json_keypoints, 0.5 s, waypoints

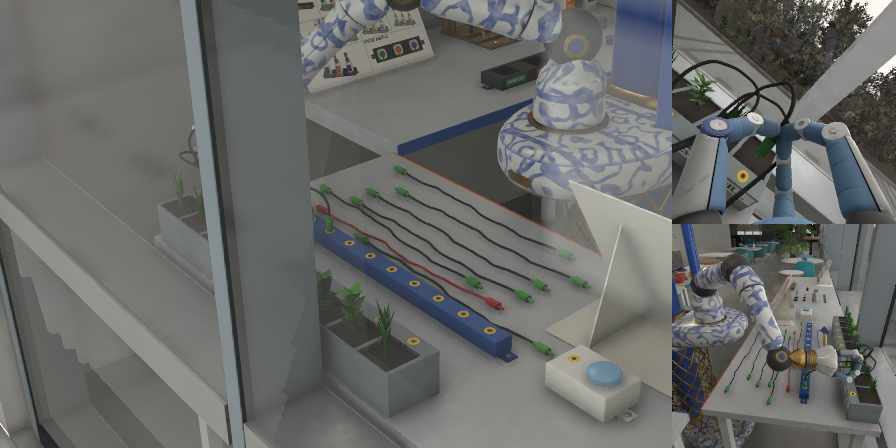R 715 -326 205, 96 26 -13, 28 -96 10, 2, tips 0 -14 132, 1 2 134, -10 5 132. Base. Camera 1569 1372 1013, -50 -73 -47, -81 58 -5
{"arm": {"points": [600.2, -357.4, 220.6, 711.9, -315.3, 203.7, 718.0, -336.7, 206.0], "thumb": [0.0, -13.5, 132.2], "index": [1.0, 2.3, 133.6], "middle": [-10.0, 5.4, 132.1]}, "base": [0.0, 0.0, 0.000]}

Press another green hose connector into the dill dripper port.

{"arm": {"points": [608.3, -358.4, 152.4, 720.8, -317.8, 139.0, 726.2, -336.9, 141.0], "thumb": [0.0, -8.7, 129.5], "index": [-6.0, -3.7, 126.8], "middle": [-4.1, 2.5, 128.4]}, "base": [-0.1, 0.0, 0.000]}
